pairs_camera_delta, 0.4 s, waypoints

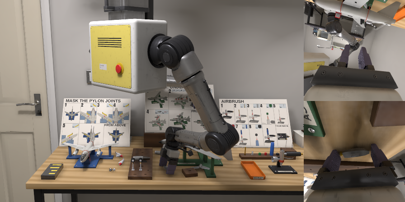R 72 327 1454, -23 96 14, 34 21 -92, 82. L 253 23 1616, -10 72 -69, 99 9 -4, 27. Base. Camera 643, 0 -98 -21

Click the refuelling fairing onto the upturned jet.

R: position x=+0 y=+0 z=+0 grip=-6 | L: position x=+0 y=+0 z=+0 rotation rx=-0.1 ry=+0.1 rz=-0.5 grip=+4 | base forward=+0 left=+0 turn_left=+0.0
